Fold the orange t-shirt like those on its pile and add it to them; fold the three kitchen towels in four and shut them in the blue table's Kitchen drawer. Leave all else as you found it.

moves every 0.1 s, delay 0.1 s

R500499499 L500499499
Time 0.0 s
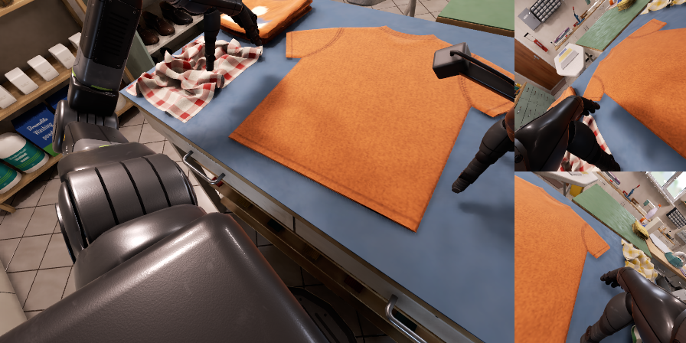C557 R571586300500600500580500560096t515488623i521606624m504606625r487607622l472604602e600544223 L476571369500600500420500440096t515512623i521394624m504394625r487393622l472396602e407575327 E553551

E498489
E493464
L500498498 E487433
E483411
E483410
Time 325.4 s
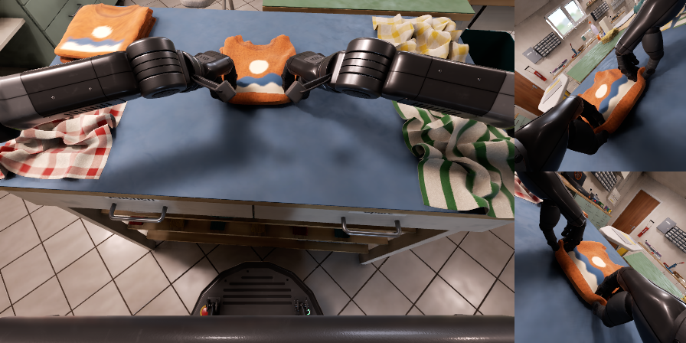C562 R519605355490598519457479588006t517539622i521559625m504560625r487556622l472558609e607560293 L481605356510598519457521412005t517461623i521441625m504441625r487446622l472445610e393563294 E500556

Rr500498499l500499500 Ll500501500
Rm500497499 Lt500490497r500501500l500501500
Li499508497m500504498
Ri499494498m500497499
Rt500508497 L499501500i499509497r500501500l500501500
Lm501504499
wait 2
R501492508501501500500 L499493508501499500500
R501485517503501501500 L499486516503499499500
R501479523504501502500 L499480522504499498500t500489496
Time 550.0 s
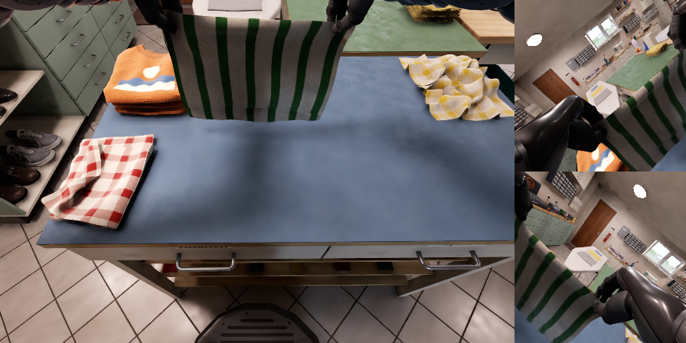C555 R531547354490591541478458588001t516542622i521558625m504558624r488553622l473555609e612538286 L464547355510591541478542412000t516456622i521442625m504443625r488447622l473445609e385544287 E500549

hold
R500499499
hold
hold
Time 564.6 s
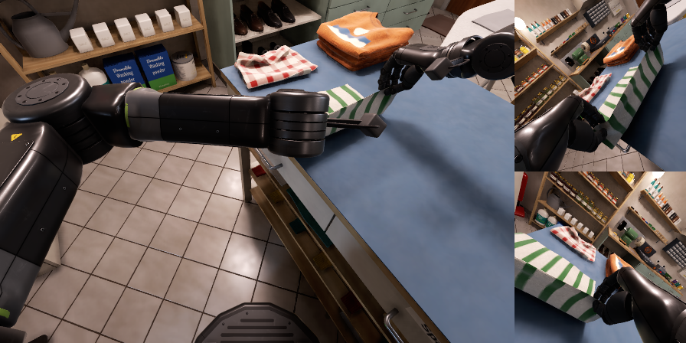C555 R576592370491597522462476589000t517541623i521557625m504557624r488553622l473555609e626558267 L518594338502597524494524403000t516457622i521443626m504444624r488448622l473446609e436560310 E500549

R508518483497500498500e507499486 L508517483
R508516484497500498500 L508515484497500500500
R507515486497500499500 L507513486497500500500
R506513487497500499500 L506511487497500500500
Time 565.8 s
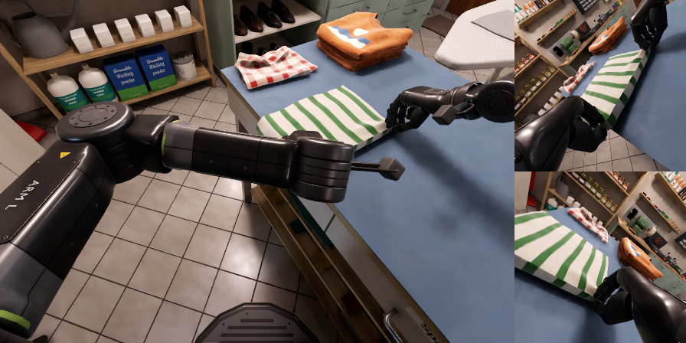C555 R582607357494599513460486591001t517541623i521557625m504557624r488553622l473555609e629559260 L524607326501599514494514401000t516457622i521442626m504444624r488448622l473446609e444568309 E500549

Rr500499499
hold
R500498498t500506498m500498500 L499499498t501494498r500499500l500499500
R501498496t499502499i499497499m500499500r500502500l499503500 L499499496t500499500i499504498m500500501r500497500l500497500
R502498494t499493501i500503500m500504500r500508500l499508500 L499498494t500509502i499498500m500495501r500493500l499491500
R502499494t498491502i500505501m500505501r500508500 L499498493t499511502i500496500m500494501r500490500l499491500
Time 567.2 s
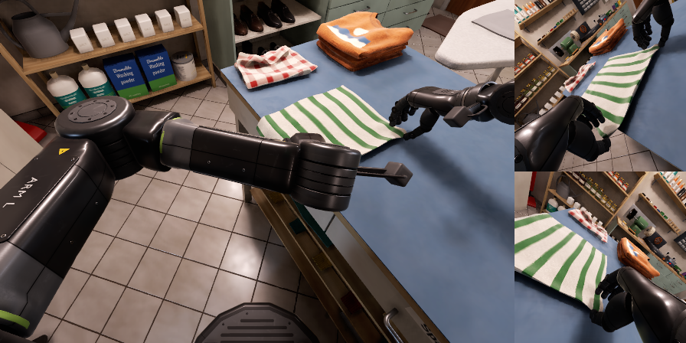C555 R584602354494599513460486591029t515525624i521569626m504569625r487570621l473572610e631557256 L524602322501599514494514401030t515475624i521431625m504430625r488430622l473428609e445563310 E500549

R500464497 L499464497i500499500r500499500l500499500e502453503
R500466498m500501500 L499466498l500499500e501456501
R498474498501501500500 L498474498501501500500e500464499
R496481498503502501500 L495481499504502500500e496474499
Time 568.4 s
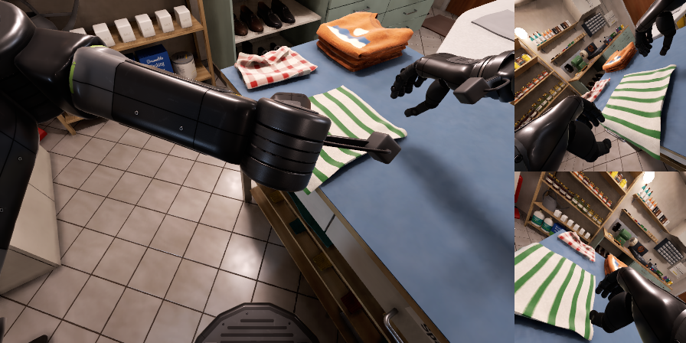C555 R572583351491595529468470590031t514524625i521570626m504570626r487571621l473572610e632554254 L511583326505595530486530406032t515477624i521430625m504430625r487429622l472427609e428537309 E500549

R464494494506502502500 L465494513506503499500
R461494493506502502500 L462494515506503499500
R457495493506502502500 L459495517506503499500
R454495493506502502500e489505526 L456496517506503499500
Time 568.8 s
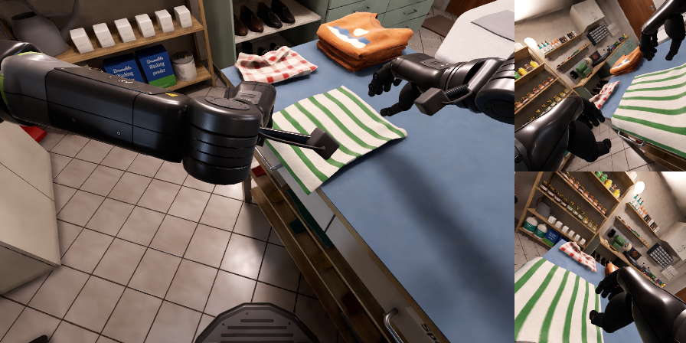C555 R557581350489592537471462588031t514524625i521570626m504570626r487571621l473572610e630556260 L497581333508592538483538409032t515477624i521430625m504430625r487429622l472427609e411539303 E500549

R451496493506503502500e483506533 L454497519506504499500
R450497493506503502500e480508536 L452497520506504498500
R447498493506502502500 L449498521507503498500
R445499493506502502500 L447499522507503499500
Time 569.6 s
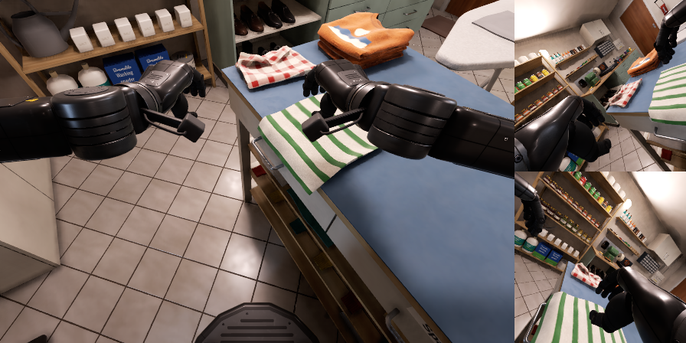C555 R527579346487587548478450584031t514524625i521570626m504570626r487571621l473572610e615563283 L469579346513587548478550416032t515477624i521430625m504430625r487429622l472427609e381546281 E500549

R502500499
hold
R499499499
B500501498
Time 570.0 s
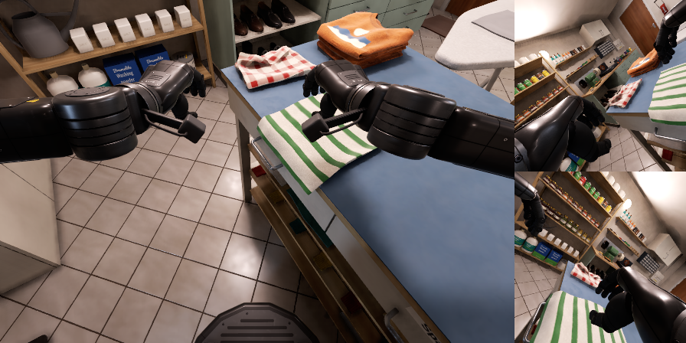C555 R526579346487587548478450584031t514524625i521570626m504570626r487571621l473572610e615563283 L469580346513587549478550416032t515477624i521430625m504430625r487429622l472427609e380546281 E500549

B501506491
B502513482
B504520472
B505527463
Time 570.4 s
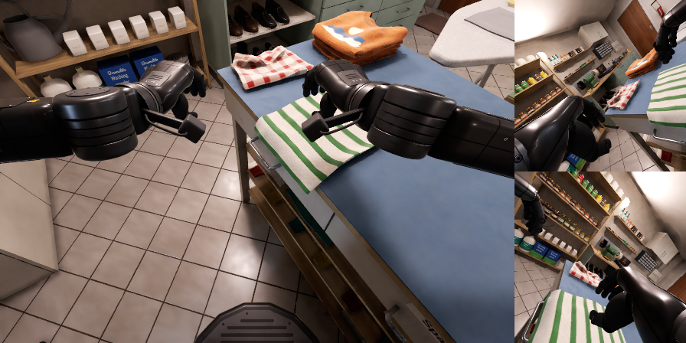C555 R526579346487587548478450584031t514524625i521570626m504570626r487571621l473572610e614563284 L468579346512587549478550416032t515477624i521430625m504430625r487429622l472427609e379546282 E500549

B507534454
B508540445
B510545438
B511550431
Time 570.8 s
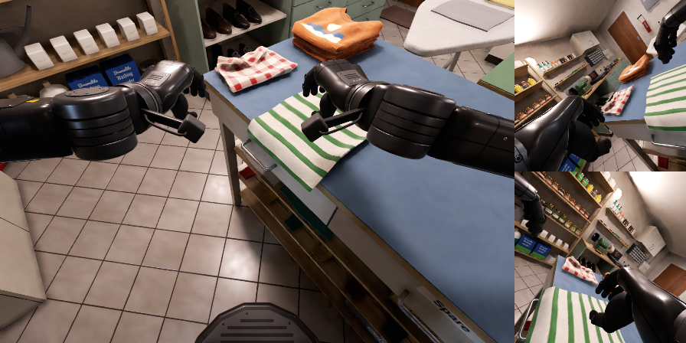C555 R526579346487587548478450584031t514524625i521570626m504570626r487571621l473572610e614563284 L469580346512587549478550416032t515477624i521430625m504430625r487429622l472427609e380546282 E500549

B512554426
B513557421
B514560416
B515562414
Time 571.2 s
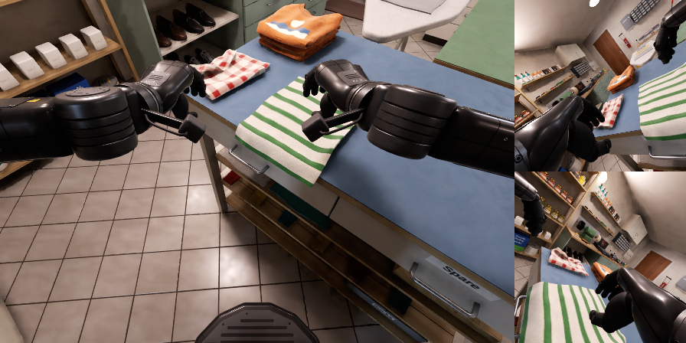C555 R526579346487587548478450584031t514524625i521570626m504570626r487571621l473572610e614563284 L469579346512586549478550416032t515477624i521430625m504430625r487429622l472427609e380546282 E500549

B515563413
B515563413
B515562414
B515561416
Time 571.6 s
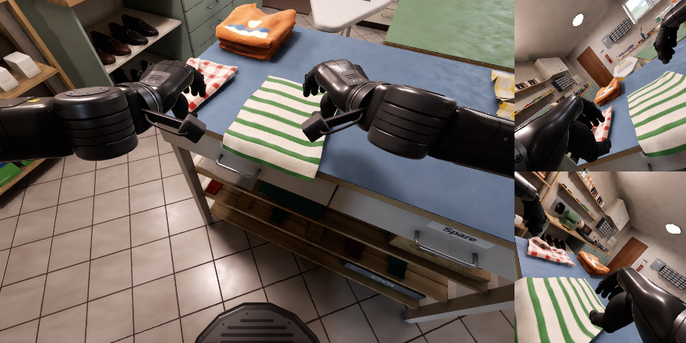C555 R526579346487587548478450584031t514524625i521570626m504570626r487571621l473572610e615563284 L469579346513586549478550416032t515477624i521430625m504430625r487429622l472427609e380546282 E500549

B514558420
B513555424
B511551429
B510546435
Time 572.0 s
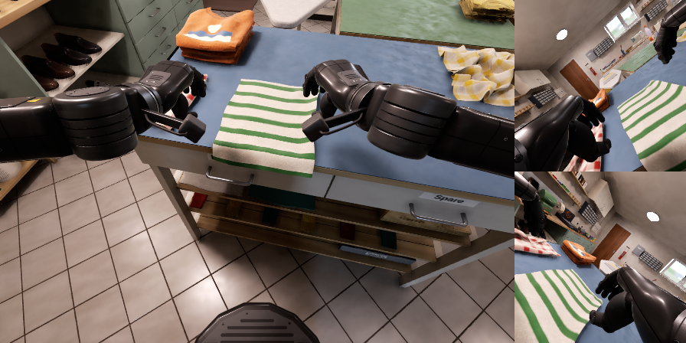C555 R526579346487587548478450584031t514524625i521570626m504570626r487571621l473572610e615563284 L469580346513587548478550416032t515477624i521430625m504430625r487429622l472427609e381546282 E500549

B509541442
B508536451
B506530459
B504523469
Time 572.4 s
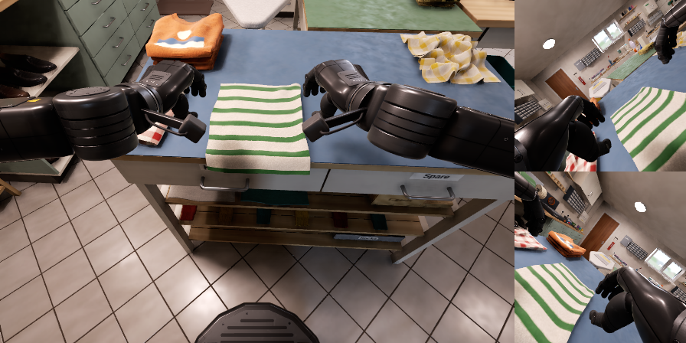C555 R527579346487587548478450584031t514524625i521570626m504570626r487571621l473572610e615563283 L469580346513587548478550416032t515477624i521430625m504430625r487429622l472427609e381546281 E500549

B503516478
B501508488
hold
hold
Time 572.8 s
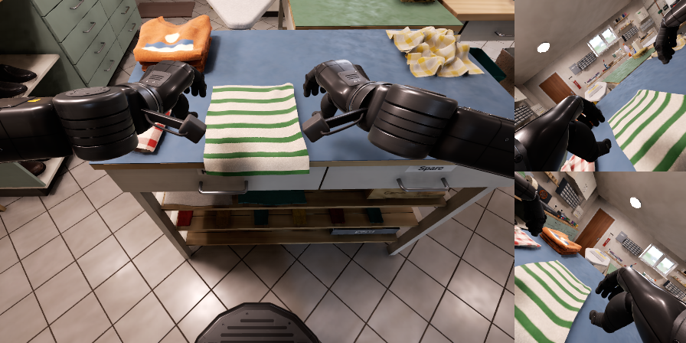C555 R527579346487587548478450584031t514524625i521570626m504570626r487571621l473572610e615563283 L469580346513587548478550416032t515477624i521430625m504430625r487429622l472427609e381546281 E500549

hold
hold
hold
R496506491503499501500t501497500i500502500m500502500r500502500l500503500 L503506490503501499500t500502500i500498500m500498500r500498500l500498500
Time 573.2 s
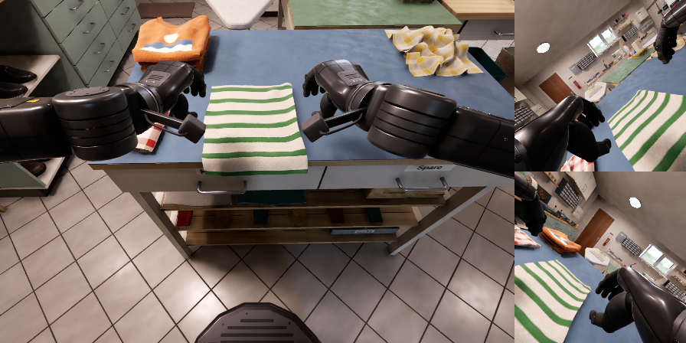C555 R526579346487587548478450584031t514524625i521570626m504570626r487571621l473572610e615563283 L469580346513587549478550416032t515477624i521430625m504430625r487429622l472427609e380546281 E500549

R494514482506498502500t501498500l500502500 L507513481506502498500t500503500i500497500m500497500r500497500l500497500
R492520476508498502500t500496500i500504500m500503500r500504500l500504500 L509519476508502498500t500504500i500496500m500496500r500496500l500496500
R493519478509498502500t500498500i500502500m500501500r500502500l500501500 L508519478509502498500i500498500
R493519481508498503500t500496500i500504500m500504500r500504500l500504500 L508520480508502497500t500504500i500497500m500497500r500497500l500497500
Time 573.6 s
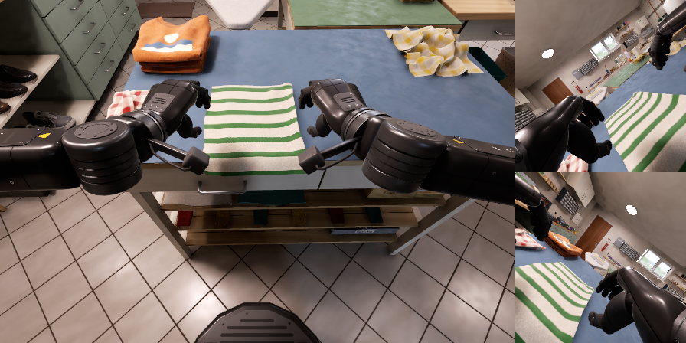C555 R523585339484581556477442578038t515520625i521574626m504573626r487574621l473576610e615570281 L472586339516581556477558422039t514480624i521426625m504426625r487425622l472423609e380553281 E500549

R494521483508498503500t500498500i500501500m500502500r500501500l500501500 L507520482508502497500
R494520485508498503500t500495500i500504500m500505500r500504500l500505500 L506520484508502497500t501504500i500496500m500496500r500496500l500496500e502521499
R495521486508498502500t500498500i500501500m500501500r500501500l500502500 L506520486509503498500t501502500i500498500m500498500r500498500l500498500
R496520488508498502500t500495500i500505500m500504500r500505500l500505500e502518487 L505521488508503497500t500504500i500496500m500496500r500496500l500496500
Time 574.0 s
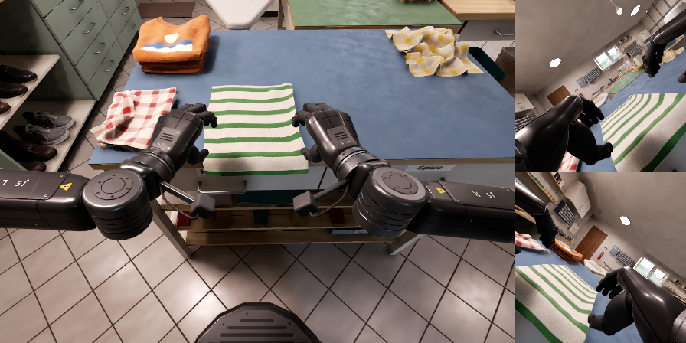C555 R521594334479574564477433571045t515516625i521577626m504577626r487577621l473580610e616579276 L474593333521574564478568430046t515484624i521423625m504422625r487422622l472420609e380562281 E500549

R497521490508498503500t500499500i500502500m500501500r500502500l500501500e502517486 L503522490508502497500t500502500i500498500m500498500r500498500l500498500
R498522493509497503500t500495500i500505500m500505500r500505500l500504499e502516485 L502522493508502497500t500504500i500496500m500496500r500496500l500496500
R498523495508497502500 L501522495508502498500
R499524497505498501500l500503500 L501524498505502499500
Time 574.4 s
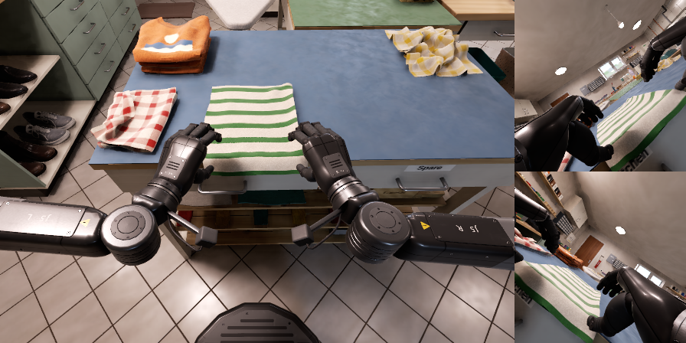C555 R520602331474566571478425562054t515512625i521581626m504581626r487582621l472583609e617585270 L476602331525566571478575438054t515487624i521419625m504419625r487418622l472416609e380571279 E500549

R500525499 L500525499
R500523500 L500523500
R500519501 L500519500
R500511502 L500511502
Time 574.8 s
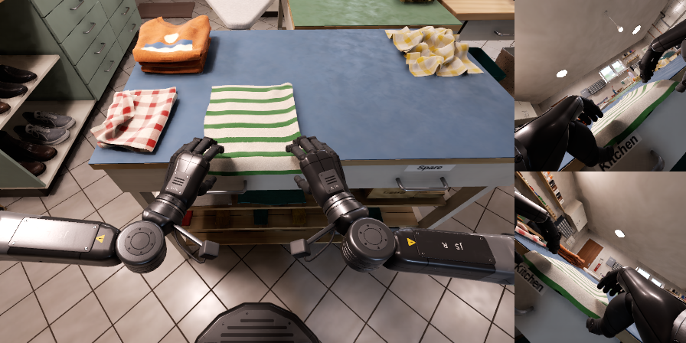C555 R520611331474565572477424560056t515511625i521582626m504582626r487583621l472585609e616590267 L476611331526564572478577440055t515488624i521418625m504418625r487418622l472415609e381576277 E500549

R500505503 L500505503e502500503
R500501506 L500500506e502497504
R500500508 L500500508e502497504
R500499511 L500500510e502498503
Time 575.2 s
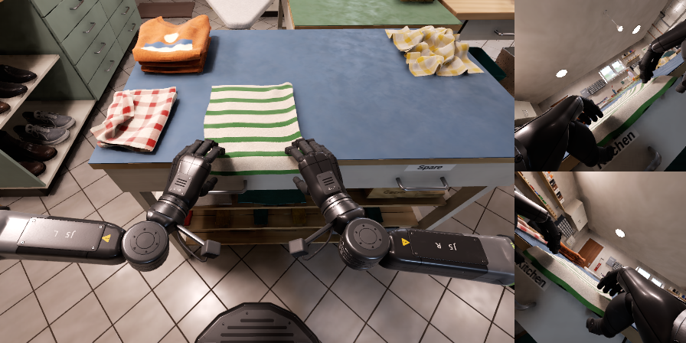C555 R520613333474565572477424561056t515511625i521582626m504582626r487583621l472585609e615590268 L476612333526564572478577440055t515488624i521418625m504418625r487418622l472415609e382576278 E500549

R501499511 L500499511e502498503
R500499507 L500499508e501498502
hold
R500499500
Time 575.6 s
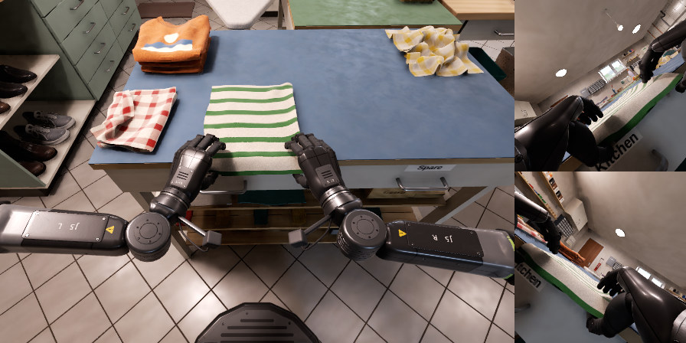C555 R520613337474565572477424561056t515511625i521582626m504582626r487583621l472585609e615590269 L476613336526564572478576439055t515488624i521418625m504418625r487418622l472415609e383576279 E500549

hold
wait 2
R497498499 L500498492
R494498500 L500497485
R491498500e493502508 L500497483
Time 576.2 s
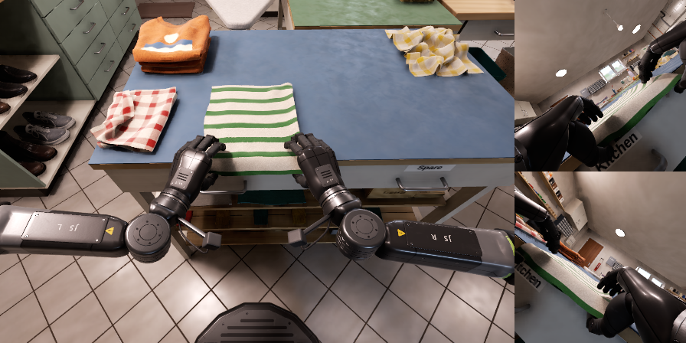C555 R519612337474565572478424561056t515511625i521582626m504582626r487583621l472585609e614590270 L476612334526564572478576439055t515488624i521418625m504418625r487418622l472415609e382576278 E500549

R490498500e492503509 L500494488
R487498499e489505509 L500485494
R484499499e487508509 L500474499
R484499499e486508509 L500466501
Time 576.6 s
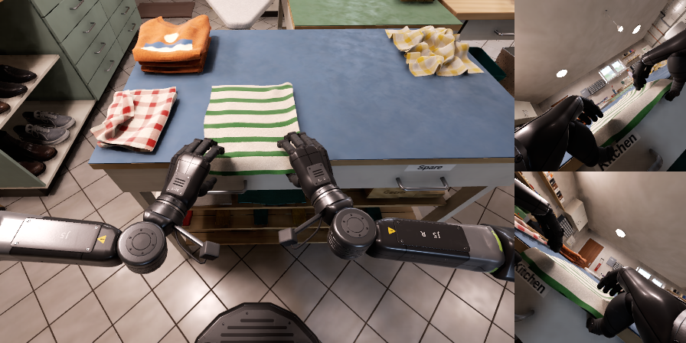C555 R514612337474565572478424561056t515511625i521582626m504582626r487583621l472585609e610592273 L476607331526564572478576439055t515488624i521418625m504418625r487418622l472415609e381574278 E500549

R485500499e487508509 L500466503499500500500t500499500i500501500m500501500r500501500l500501500
R489499499e490506507 L502474508494499502500
R492499500e492504505 L504484515488498504500t500498500r500502500l500502500
R495499500e494502503 L507491524484498505500t500494500i500502500m500501500
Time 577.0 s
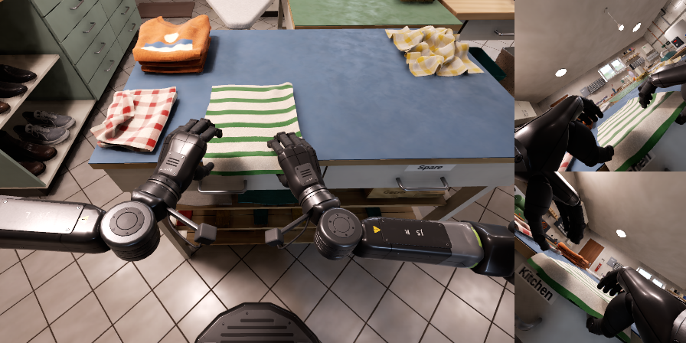C555 R509612337474565572477424561056t515511625i521582626m504582626r487583621l472585609e606595276 L476598334524570567477571434053t515487624i521419625m504419625r487419622l472417609e381567281 E500549

R496500500e495502502 L509493532483498506500t500498500i500502500m500502500r500502500
R497500499e496502502 L510494539483498506500t500497500i500502500l500501500
R497500499e496502502 L511495543483498506500t500500501i500502500m500502500r500502500l500501500
R497499499e497502502 L512495545483498505500t500497500l500502500
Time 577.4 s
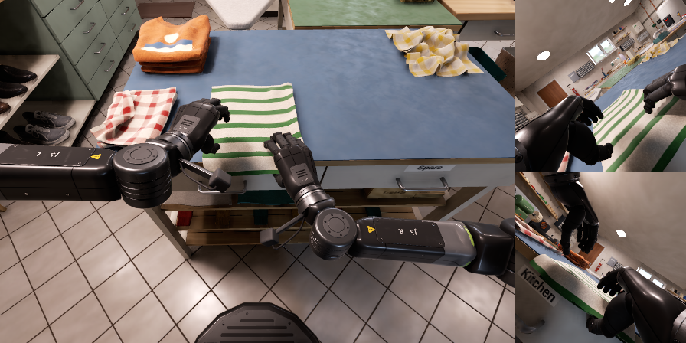C555 R508612337474565572478424561056t515511625i521582626m504582626r487583621l472585609e605595277 L479596347516585550474552419048t515484624i521421625m504421625r487421622l472418609e388556289 E500549

R497499499e497501501 L512495545483498505500t500492499i500504499m500502499r500503500l500503500
Re498501500 L512496542483498505500t500499500i500501500m500501500
R499500499 L511497539483498505500t500496500i500503500m500502500l500502500
L511499535484500505500t500503500i500500501
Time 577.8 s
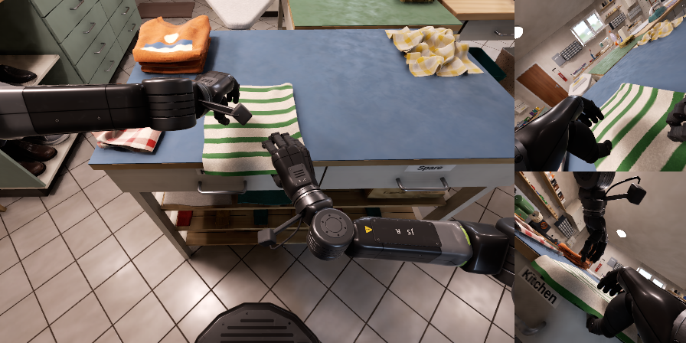C555 R507613337474565572478424561056t515511625i521582626m504582626r487583621l472585609e604596277 L484596364509595529473530408042t515480624i521424625m504422625r487423622l472421609e400546298 E500549

R500500499 L512501533486501505500i500501500m500502500r500501500l500501500e534486517
R500500499 L514504532488502504500e537490517
L516508531489502504500t500501500m500499500l500501500e540498517
R500501499 L515510528489502504500m500501500e539506515
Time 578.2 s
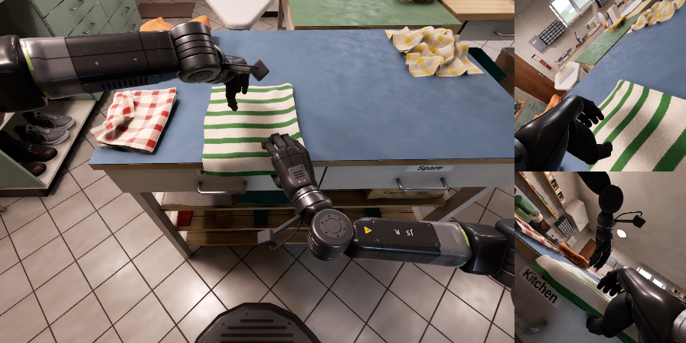C555 R507613337474565572478424561056t515511625i521582626m504582626r487583621l472585609e604596277 L489598376503599511470511405042t515482624i521425625m504424625r487424622l472422609e414542305 E500549

R500500499 L514510525488502504500t500499500i500501500r500501500l500501500e541508513
L511510519488502504500t500496500e540508511
R500500499 L508509513489503503500t500499500m500501500
R500501499 L504508506493502502500t500496500i500502500m500501500
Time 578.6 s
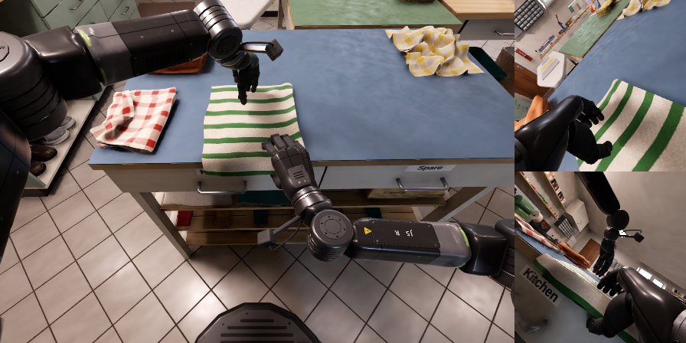C555 R507614337474565572478424561056t515511625i521582626m504582626r487583621l472585609e604596276 L494602384498600494467494406039t515480624i521426625m504425625r488425622l472423609e429545309 E500549

R499501499 L501507502t500501500i500500501
R499501499 L499506499
R499501499 L498506499i500499500
R500502499 L499506499
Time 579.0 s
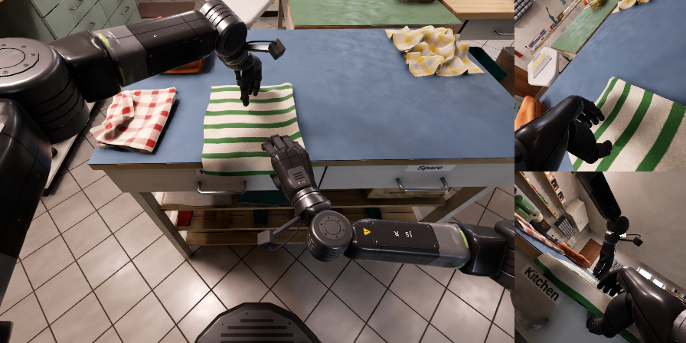C555 R507614337474565572478424561056t515511625i521582626m504582626r487583621l472585609e604597276 L494605384497600491466491406039t515480624i521426626m504426625r488425622l472423609e431547310 E500549

R500502499 L499506499
R500502499 L499505499
R499502499 L499504499
hold
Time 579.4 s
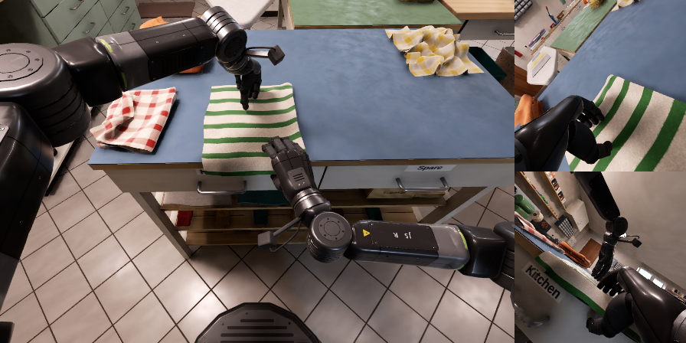C555 R507616336474565572478424561056t515511625i521582626m504582626r487583621l472585609e603597275 L494608384497600492466491406040t515480624i521426625m504426625r488425622l472423609e431549310 E500549

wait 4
R500499500 L500500499
R502499500i500499499m501499499 L501501499
R503499499 L503501499
R504499499 L504501498m500499500
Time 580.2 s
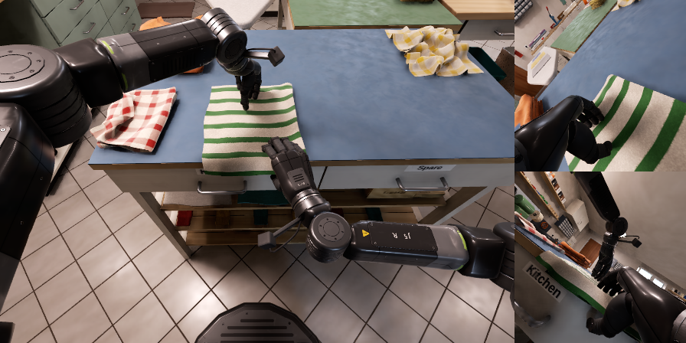C555 R507616337474565572478424561056t515511625i521582625m504582625r487583621l472585609e604597275 L494608385497600492466492406039t515480624i521426625m504426625r488425622l472423609e431549310 E500549

R504499499 L506500498
R505499500m499500501 L506500498
R506499499 L507500499
R507499499i500500501 L507500499m500499501
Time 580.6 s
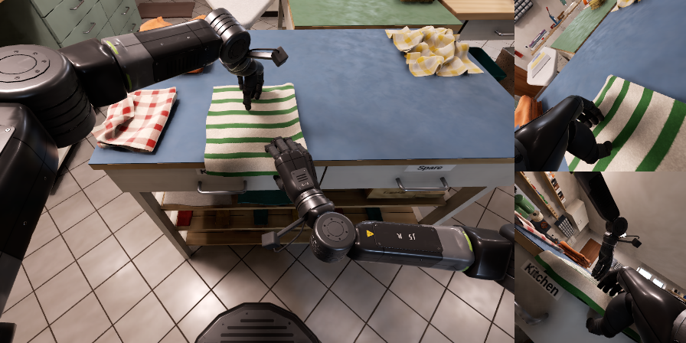C555 R509616337474565572478424561056t515511625i521582625m504582625r487583621l472585609e606596274 L496608385497600492466492406039t515480624i521426625m504426625r488425622l472423609e433549310 E500549

R508499499e506495498 L508500498
R508499500e506494498 L509501498
R509499500e507494497 L510501499
R509499499e507495496 L510501499
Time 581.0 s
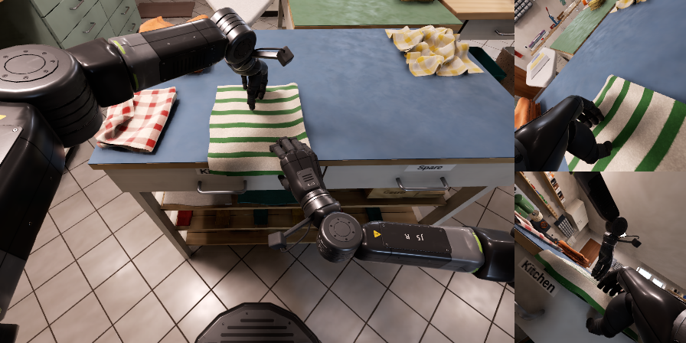C555 R512616337474565572477424561056t515511625i521582626m504583626r487583621l472585609e609594273 L499608385497600492466492406039t515480624i521426625m504426625r488425622l472423609e436549311 E500549

Re504497497 Li501498500
R502499499 L503500498
Ri500500499m500500499 Li501498501m500498500
hold
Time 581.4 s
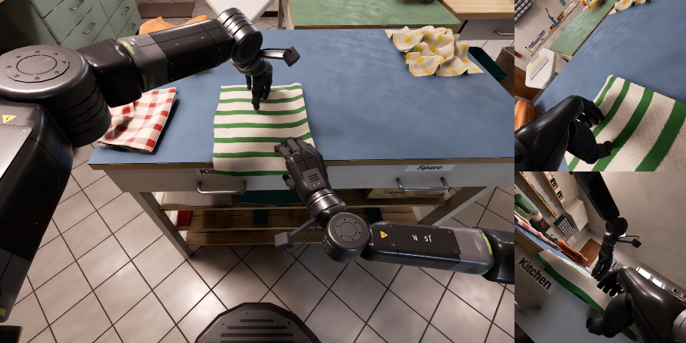C555 R514616337474565572478424561056t515511625i521582626m504583626r487583621l472585609e610593272 L501608385497600492466491406040t515480624i521426625m504426625r488425622l472423609e437549311 E500549

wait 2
Lm500500501
Ri500500501 Lm500501500
R499497500t500498500i500502501m500502501r500502500l500502500 L500497499
R498494500 L500491499i500498500
R498492500t500497500i500503500m500503500r500504500l500503500 L500485499
R499492500l500502500 L500481498i499500499
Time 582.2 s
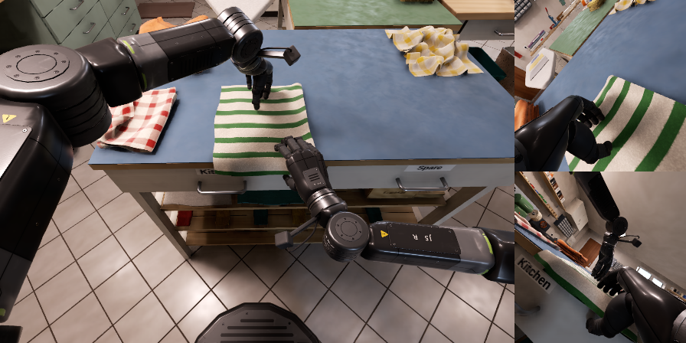C555 R514615337474565572478424561060t515510625i521584626m504584626r487584621l472587609e610593272 L501606384497600492466491406040t515480624i522424626m504426625r488425622l472423609e437548310 E500549

R501494500t500497500i500503500m500503500r500503500l500502499 L497482495504500499500t500502500m500499500r500499500l500499500
R502496500501499500500 L494483490510501496500e471486496
R504498500500497500500t500497500i500502500m500502500r500502500l500502499 L489485482514502494500t500503500i500498500m500498500r500498500l500498500
R506498500500497500500 L485484473515503493500m500498500
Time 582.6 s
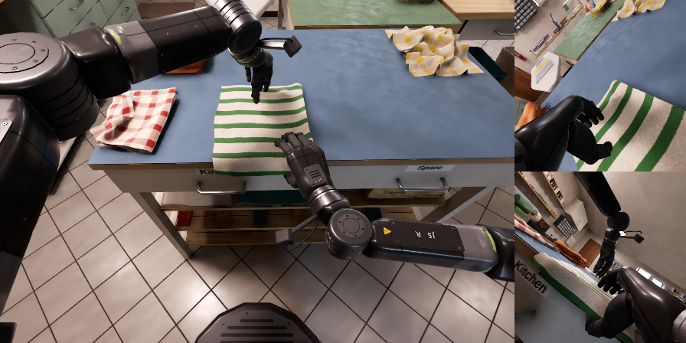C555 R514613337473564572477423560065t515507625i521587626m504587626r487588621l472589609e611592272 L500600382500600500465500406042t515482624i521425625m504425625r487424622l472422609e428543309 E500549

R509497500500497500500t500498500i500502500m500502500r500502500l500502500 L482486465516503493500t500502500i500498500m500497500r500497500l500498500
R510498500500497500500 L480487459516503494500m500498500
R510498500500496500500t500498500i500502500m500502500r500502500l500501500 L481490457516503494500t500502500i500498500m500498500r500497500l500497500
R509498500500496500500 L484493459515503493500
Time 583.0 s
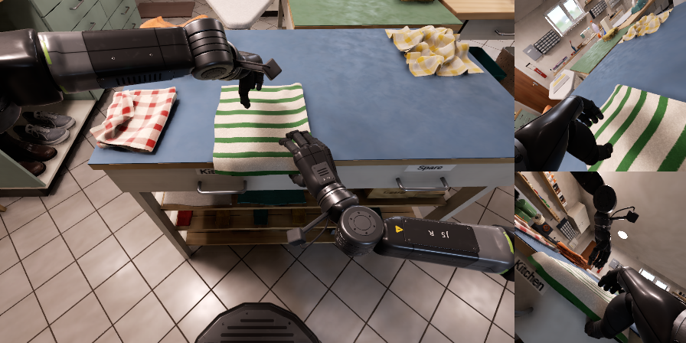C555 R518613337470565570474424559069t515505625i521589626m504589625r487590622l472592608e616588269 L494594370509597522463523410047t515484624i521422625m504422625r487421622l472420609e407542302 E500549

R509499500500497500500 L488498462514503493500t500503500i500498500m500498500r500498500e466516482
R508499500500498500500 L492500465512503494500i500498500
R507499499500498500500 L495502466511503495500t500502500i500498500m500498500r500498500l500498500
R507499499500498500500 L497504466510502495500
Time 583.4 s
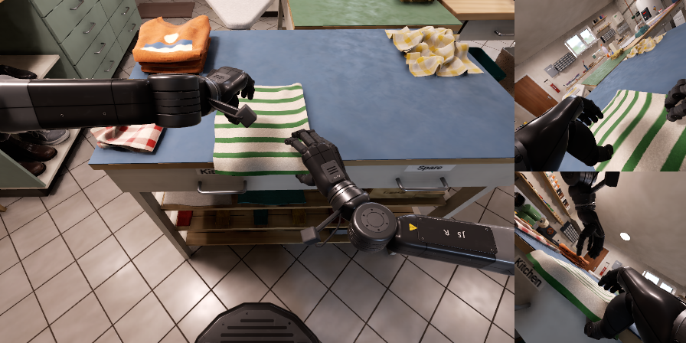C555 R522612338467565569472424558071t515503625i521590626m504590625r487591622l472592608e619586266 L490593357518590539462543418051t515487624i521420625m504420625r487419622l472418609e395549296 E500549

R507499499500498500500 L498506465510502495500t500502500i500498500m500498500r500498500l500498500
R507499499500498500500 L499507464511503494500e486526487
R507500499500498500500 L500509465511503494500t500502500i500498500m500498500r500498500l501498500
R506499498501498500500e506492496 L500510467511503495500
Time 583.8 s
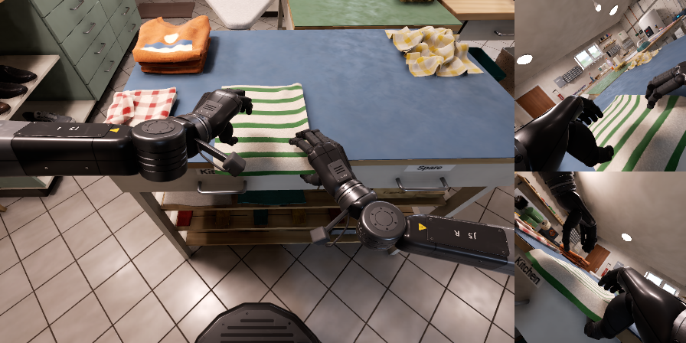C555 R524612338465565568470424558071t515503625i521590626m504590625r487591622l472592608e621583264 L490595344526582551463557426055t514488624i521418625m504418625r487417622l472415609e389559290 E500549

R506499499501498500500e505493496 L501511471510502495500t501502500i500498500m500498500r500498500l500498500
R505499499500498500500 L501511474511502495500l500499500
R503499499500498500500 L501513479511503494500t500502500i500498500m500498500r500498500l500499500
R502498499500498500500 L500513486511503494500t500502500
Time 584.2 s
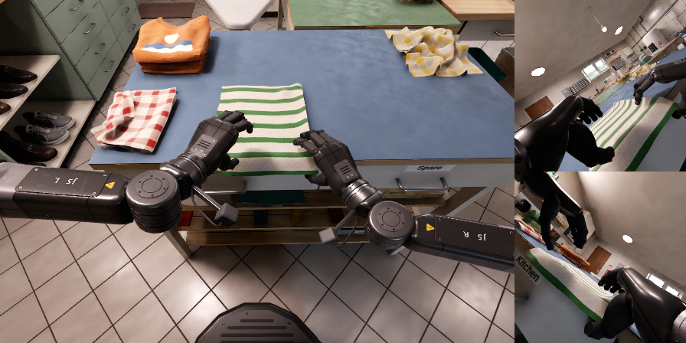C555 R526613337463564567469424556071t515503625i521590626m504590625r487591622l472592608e623581263 L490600333533572561466569437059t515490624i521416625m504416625r487415622l472413609e387571286 E500549

R501499499500498500500 L500517492508502496500
L500522496505501498500e501517494
L500525498e503514497
R500499500 L500525500e503512497
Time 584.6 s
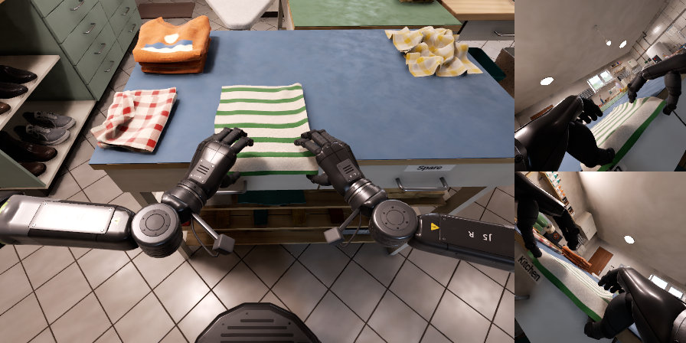C555 R527613337462564566468423556071t515503625i521590626m504590625r487591622l472592608e623581262 L491607331538564567468577445061t515492624i521415625m504415625r487414622l473412609e387578283 E500549

Rt500501500m500499500r500496500l501497501 L500520501e503510498
Rt501506500i499498500m500498500r500499500 L500510503
Rt501500500i500501500m501500500r500498500l500498500 L499503505
R500500498t500504500i500498500m500498500r500496500l500497500 L499499507
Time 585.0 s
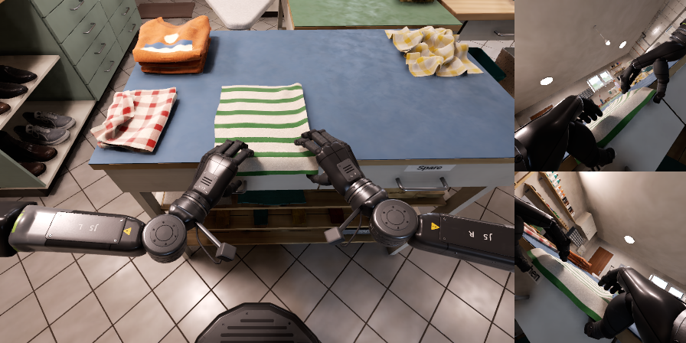C555 R527612337462564566468423556068t515506625i521589626m504589625r487589622l473589609e623581262 L491613331538564567468577445061t515492624i521415625m504415625r487414622l473412609e388581282 E500549

Rt500499500i500499500r500499500l500501500 L499499509
Rt500502500i499500500m500499500r500497500l499500499 L500500511
R500500499t500507500i500497500m500498500r500498500l499501499 L500499509
Rt500500499i500501500m500499500r501500500l499502499 L500499505
